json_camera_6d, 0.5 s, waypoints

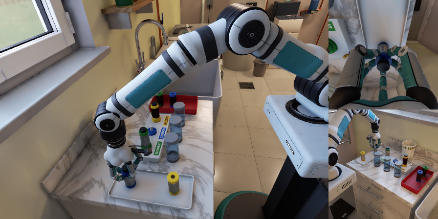R -136 222 674, 8 81 59, -91 30 -29, 32, tips 0 -25 145, 24 -7 145, 15 19 146, -14 19 145, -22 -7 146. Base. Camera 650, -8 -81 -59
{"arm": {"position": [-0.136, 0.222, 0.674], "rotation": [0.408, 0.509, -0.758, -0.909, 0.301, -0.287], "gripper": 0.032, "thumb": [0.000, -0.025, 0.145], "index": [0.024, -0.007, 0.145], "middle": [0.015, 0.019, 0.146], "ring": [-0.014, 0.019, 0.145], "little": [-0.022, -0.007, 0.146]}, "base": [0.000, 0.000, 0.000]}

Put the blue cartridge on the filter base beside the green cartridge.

{"arm": {"position": [-0.141, 0.162, 0.655], "rotation": [0.418, 0.506, -0.754, -0.905, 0.306, -0.297], "gripper": 0.017, "thumb": [0.000, 0.005, 0.125], "index": [-0.015, 0.005, 0.114], "middle": [-0.012, -0.017, 0.112], "ring": [0.011, -0.015, 0.113], "little": [0.019, 0.007, 0.112]}, "base": [0.000, 0.000, 0.000]}
